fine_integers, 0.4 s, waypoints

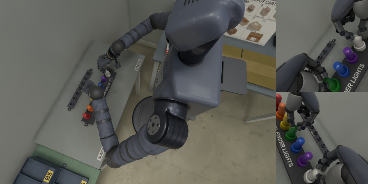R 459 -109 945, 2 1 -100, 90 43 2, 8, tips 13 36 124, 24 57 125, 6 60 127, -10 40 66, -21 39 60. L 478 49 947, 3 -1 -100, -86 50 -2, 6, tips 15 -35 124, 23 -57 126, 6 -56 123, -10 -40 66, -22 -39 60. Base. Camera 143 284 1777, 8 -33 -94, -97 -24 0
45860,-10851,94532,16714,26431,320,823,1332,3555,12389,2384,5712,12524,643,6044,12650,-953,4035,6594,-2106,3933,5972,47752,4872,94690,-15574,27067,-283,606,1486,-3541,12449,2338,-5739,12562,634,-5555,12289,-999,-4000,6590,-2175,-3915,5965,0,0,0

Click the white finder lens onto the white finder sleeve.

45916,-10962,93957,16882,26446,-36,626,1466,3621,12393,2389,5707,12519,618,5965,12643,-960,3967,6538,-2083,3932,5975,47590,5097,93813,-15736,27234,42,3159,1581,-2383,12366,2338,-6831,12511,613,-7675,12826,-981,-4010,6567,-2090,-3859,5967,-15,0,-1
